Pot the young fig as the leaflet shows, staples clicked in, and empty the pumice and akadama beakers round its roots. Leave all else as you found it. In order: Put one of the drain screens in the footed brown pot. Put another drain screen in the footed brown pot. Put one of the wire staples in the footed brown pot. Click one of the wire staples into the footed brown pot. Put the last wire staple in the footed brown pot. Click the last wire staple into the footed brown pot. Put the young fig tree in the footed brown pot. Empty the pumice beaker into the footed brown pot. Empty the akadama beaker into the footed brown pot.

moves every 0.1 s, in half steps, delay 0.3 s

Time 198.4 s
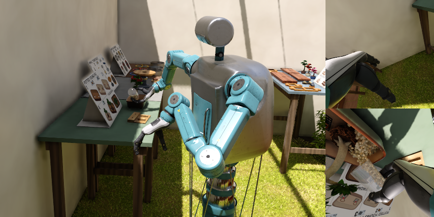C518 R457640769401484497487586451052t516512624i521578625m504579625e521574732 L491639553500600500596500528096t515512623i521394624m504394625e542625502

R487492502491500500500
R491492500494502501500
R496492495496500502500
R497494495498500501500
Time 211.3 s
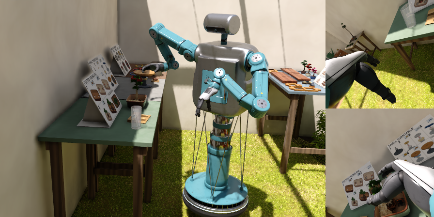C518 R480610819464518409407501537077t515501624i521592626m504593625e493543838 L562639686500600500567500575096t515512623i521394624m504394625e632625666

B469465521
B472468519
B475471518
B478475516
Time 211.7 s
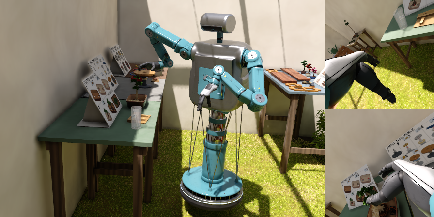C518 R474610833471517406405501530077t515501624i521592626m504593625e485543853 L565639706500600500561500579096t515512623i521394624m504394625e637625692

B480478513
B484482511
B487485509
B490489506
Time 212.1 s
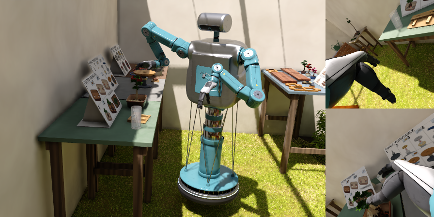C518 R469610842476517405403501525077t515501624i521592626m504593625e478543863 L567639720500600500556500583096t515512623i521394624m504394625e639625711

B494493504
hold
hold
hold
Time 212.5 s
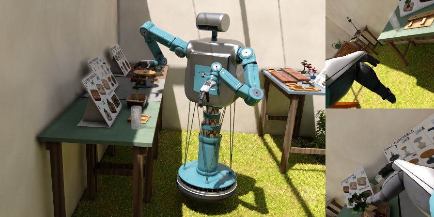C518 R466610847478517404403501522077t515501624i521592626m504593625e475543869 L567639728500600500554500584096t515512623i521394624m504394625e640625722

hold
hold
hold
Re514488520
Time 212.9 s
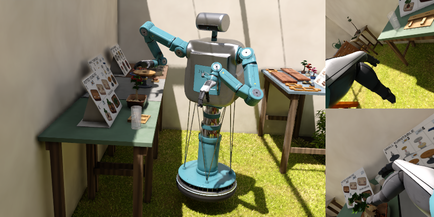C518 R466610846478518404403501522077t515501624i521592626m504593625e474543869 L567639727500600500554500584096t515512623i521394624m504394625e640625722

Re526480534
Re529480537
Re528482535
Re529484537
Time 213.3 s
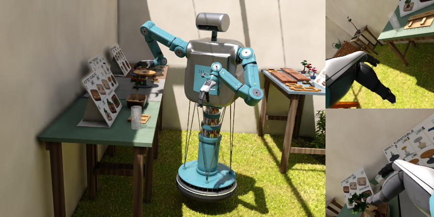C518 R466610846478517404403501522077t515501624i521592626m504593625e475542871 L567639727500600500554500584096t515512623i521394624m504394625e640625722

Re532484538
Re535486536
Re537488535
Re538488537
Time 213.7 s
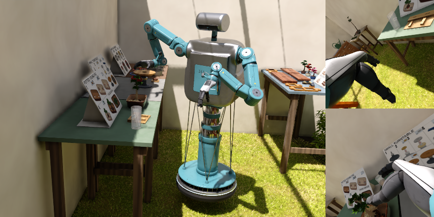C518 R466610846478517404403501522077t515501624i521592626m504593625e482539879 L567639728500600500554500584096t515512623i521394624m504394625e640625723

Re535492534
hold
hold
hold
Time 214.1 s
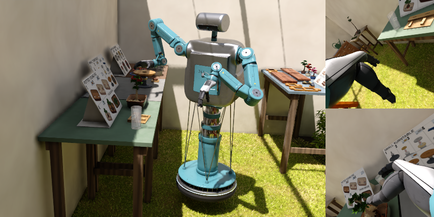C518 R466610846478517404403501522077t515501624i521592626m504593625e489536887 L567639728500600500554500584096t515512623i521394624m504394625e640625722

hold
hold
R462488490t500496500i500504500m500504500
R422478478t500494500i500506500m500506500
R406482472502502499500
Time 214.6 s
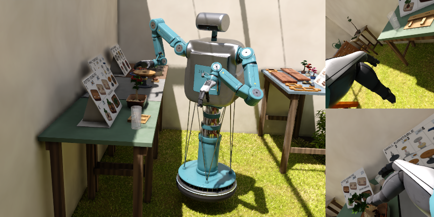C518 R466610847478518404403501522077t515501624i521592626m504593625e492536889 L567639728500600500554500584096t515512623i521394624m504394625e640625723

R405496473505504497500
R405512475510508497500
R410524475516512497500
R416538474518514496500
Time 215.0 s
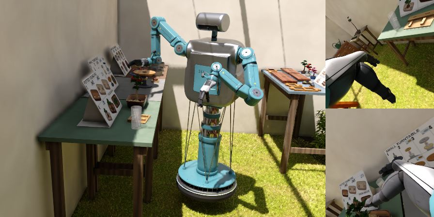C518 R453607843478518404402501522087t515495624i521598626m504598625e493532887 L567639728500600500554500584096t515512623i521394624m504394625e640625723

R421550476517516494500
R430564476519516493500
R442574477519514493500
R457580481515512495500
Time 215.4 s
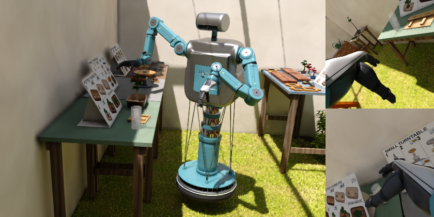C518 R433612837473528408404501528088t515495624i521598626m504598625e489535885 L567639728500600500554500584096t515512623i521394624m504394625e640625723

R468578485514510497500
R479576488514510497500
R486566489512510497500
R494540492
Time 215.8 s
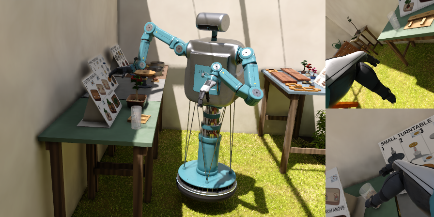C518 R420627833466540415407501538088t515495624i521598626m504598625e481546884 L567639728500600500554500584096t515512623i521394624m504394625e640625723

R499514498
hold
hold
hold
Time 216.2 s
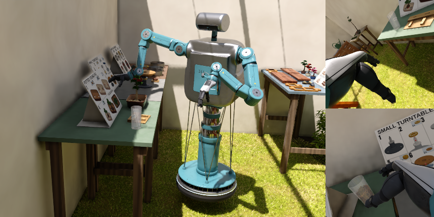C518 R417641831462547420410500543088t515495624i521598626m504598625e476557883 L567639728500600500554500584096t515512623i521394624m504394625e640625723

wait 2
R489518477
R477536453
R473542444
R473542444502500499500
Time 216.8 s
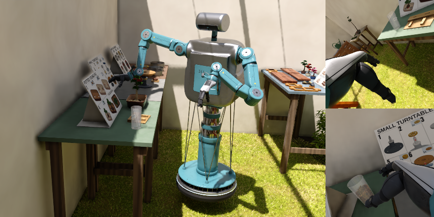C518 R416641830462547420410500543088t515495624i521598626m504598625e476558883 L567639728500600500554500584096t515512623i521394624m504394625e640625723

R475542445
R476540447
R480528459
R488516475
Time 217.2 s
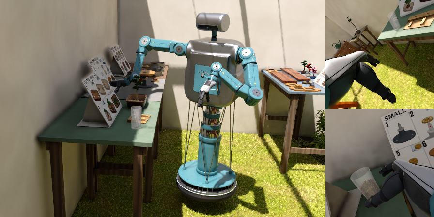C518 R411651818462547420410500543088t515495624i521598626m504598625e473571882 L567639728500600500554500584096t515512623i521394624m504394625e640625723

R495508489
hold
hold
Rt500503500i500498500m500497500
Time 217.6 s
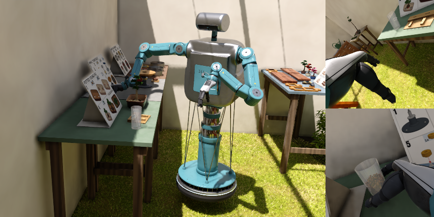C518 R407656811462547420410500543088t515495624i521598626m504598625e473583880 L567639728500600500554500584096t515512623i521394624m504394625e640625723

Rt500508500i500492500m500492500
Rt500512500i500489500m500488500
Rt500511500i500489500m500488500
Rt500511500i500489500m500488500
Rt500511500i500489500m500488500
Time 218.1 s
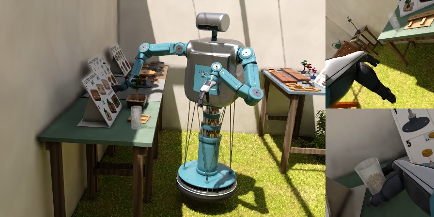C518 R407656811462547420410500543078t516500625i521593626m504593625e473584880 L567639728500600500554500584096t515512623i521394624m504394625e640625723

Rt500510500i500491500m500495500
Rt500498500i500495500m500501500
Rt500502499i500498499m500498499
Rt500507499i500495499m500496499
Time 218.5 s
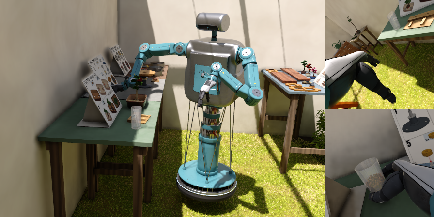C518 R407656811462547420410500543053t515512625i521580626m504580626e473584880 L567639728500600500554500584096t515512623i521394624m504394625e640625723

Rt500512499i500494499m500495499
Ri500493499m500495499
Rt500512499
hold
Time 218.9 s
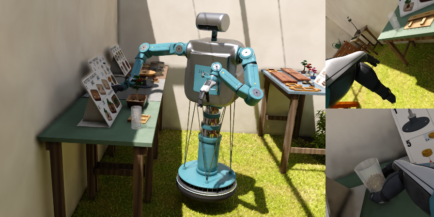C518 R407656811462547420410500543053t515511624i521579625m504579625e473584880 L567639728500600500554500584096t515512623i521394624m504394625e640625723

hold
hold
hold
hold
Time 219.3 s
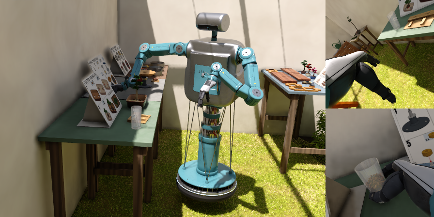C518 R407656811462547420410500543052t515512624i521578625m504579625e473584880 L567639728500600500554500584096t515512623i521394624m504394625e640625723

R500474500
R499446503500498500500
R501422511500494496500
R503410521500490491500
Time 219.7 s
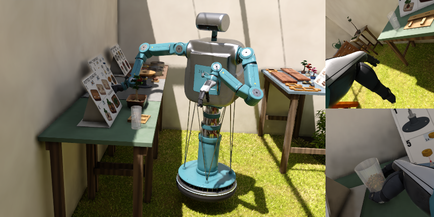C518 R407656811462548420410500543052t515512624i521578625m504579625e473584880 L567639728500600500554500584096t515512623i521394624m504394625e640625723

R503402530499488489500
R507398532498486487500e536390518
R513400536499484485500
R521406539499482485500
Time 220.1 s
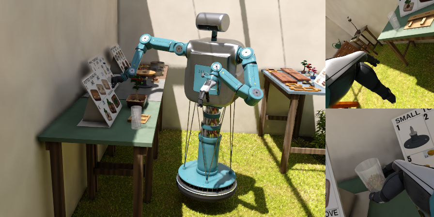C518 R407639814468549419408504538052t514512624i521578625m504579625e473568882 L567639728500600500554500584096t515512623i521394624m504394625e640625723

R529426537499482485500
R532448533499482485500
R533460531499484485500
R542472531499484485500
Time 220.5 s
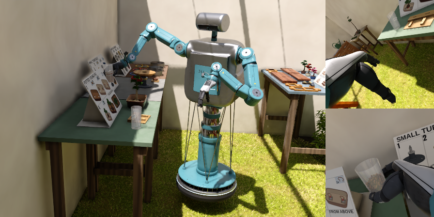C518 R412618821484551415405514527052t514512624i521578625m504579625e484546888 L567639728500600500554500584096t515512623i521394624m504394625e640625722

R554486529499482485500e560568568
R562494526499480485500
R572506525500478482500
R585522523498474479500
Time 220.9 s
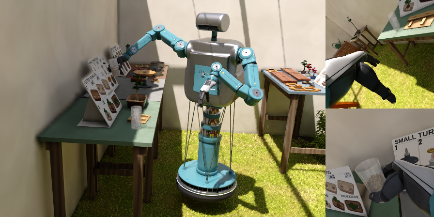C518 R421611828500551414405525516052t514512624i521578625m504579625e497550902 L567639728500600500554500584096t515512623i521394624m504394625e640625723

R589536519498474479500
R589544514499476480500
R588550508499478480500
R587554504497478481500
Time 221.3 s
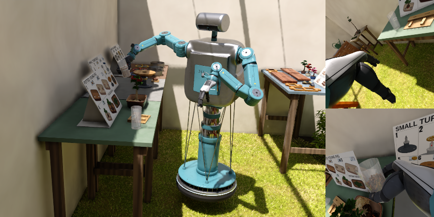C518 R438614834521549416408539500052t514512624i521578625m504579625e509562912 L567639728500600500554500584096t515512623i521394624m504394625e640625722

R585558501498478483500
R583560497500480482500
R582560491502480481500
R584560486500478482500
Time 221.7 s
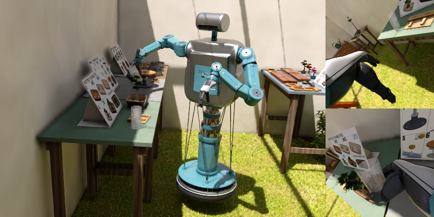C518 R458625835541544420415551485052t514512624i521578625m504579625e516568916 L567639728500600500554500584096t515512623i521394624m504394625e640625722

R580556481500478482500
R571548476500480482500
R565540473500480482500
R561536470501482484500
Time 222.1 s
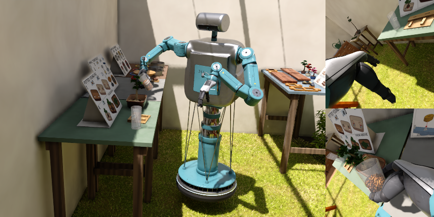C518 R477638833558537428426562472052t514512624i521578625m504579625e517572917 L567639728500600500554500584096t515512623i521394624m504394625e640625722

R541524480501488488500
R516508492500494496500
hold
hold
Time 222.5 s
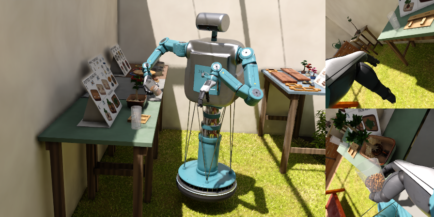C518 R492647827572528437440570462052t514512624i521578625m504579625e510576914 L567639728500600500554500584096t515512623i521394624m504394625e640625722

hold
hold
hold
hold
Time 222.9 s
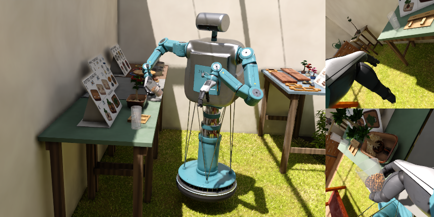C518 R492647827573528437440570462052t514512624i521578625m504579625e510576914 L567639728500600500554500584096t515512623i521394624m504394625e640625722

hold
hold
hold
hold
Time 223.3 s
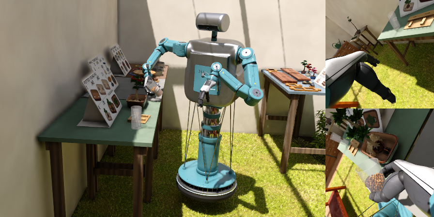C518 R492647827573528437440570462052t514512624i521578625m504579625e510576914 L567639728500600500554500584096t515512623i521394624m504394625e640625722

hold
hold
hold
hold
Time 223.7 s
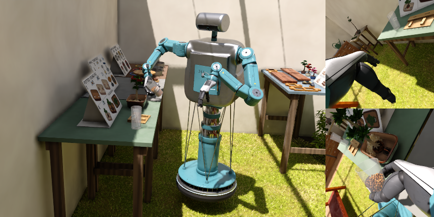C518 R492647827573528437440570462052t514512624i521578625m504579625e510576914 L567639728500600500554500584096t515512623i521394624m504394625e640625722

hold
hold
hold
hold
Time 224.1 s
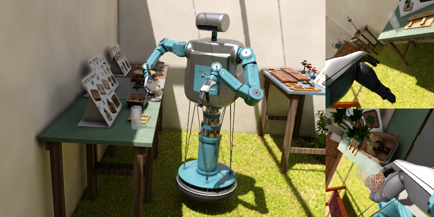C518 R492647827573528437440570462052t514512624i521578625m504579625e510576914 L567639728500600500554500584096t515512623i521394624m504394625e640625722

hold
hold
hold
hold
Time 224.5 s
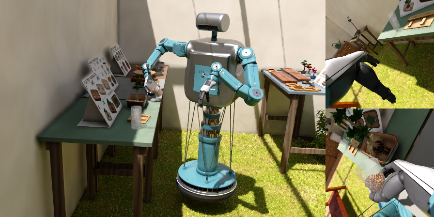C518 R492647827573528437440570462052t514512624i521578625m504579625e510576914 L567639728500600500554500584096t515512623i521394624m504394625e640625722

hold
hold
hold
hold
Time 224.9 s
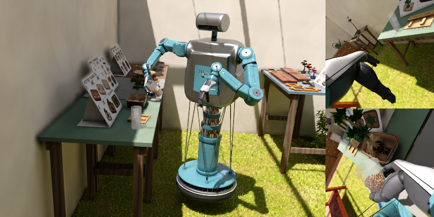C518 R492647827573528437440570462052t514512624i521578625m504579625e510576914 L567639728500600500554500584096t515512623i521394624m504394625e640625722

hold
hold
hold
hold
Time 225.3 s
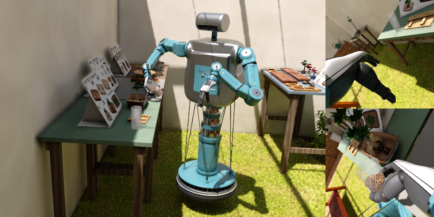C518 R492647827573528437440570462052t514512624i521578625m504579625e510576914 L567639728500600500554500584096t515512623i521394624m504394625e640625722

hold
hold
hold
hold
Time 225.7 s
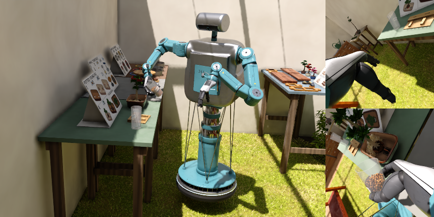C518 R492647827573528437440570462052t514512624i521578625m504579625e510576914 L567639728500600500554500584096t515512623i521394624m504394625e640625722

hold
hold
hold
hold
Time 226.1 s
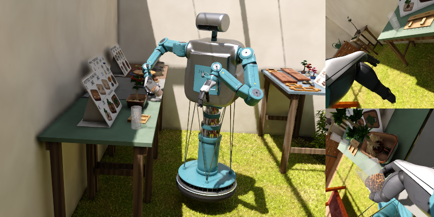C518 R492647827573528437440570462052t514512624i521578625m504579625e510576914 L567639728500600500554500584096t515512623i521394624m504394625e640625722

hold
hold
hold
hold
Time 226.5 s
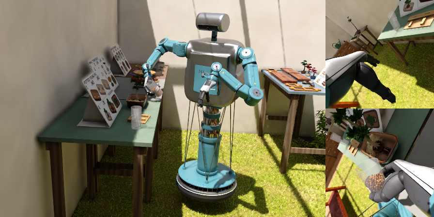C518 R492647827573528437440570462052t514512624i521578625m504579625e510576914 L567639728500600500554500584096t515512623i521394624m504394625e640625722

hold
hold
hold
R492498497507500483500
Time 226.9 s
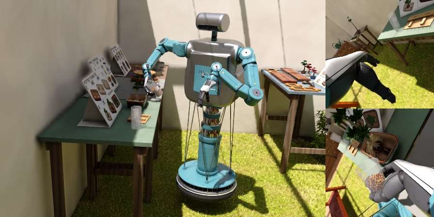C518 R492647827573528437440570462052t514512624i521578625m504579625e510576914 L567639728500600500554500584096t515512623i521394624m504394625e640625722

R482496495516502465500
R477496494520502459500
R478496495518500460500
R479496494518500460500
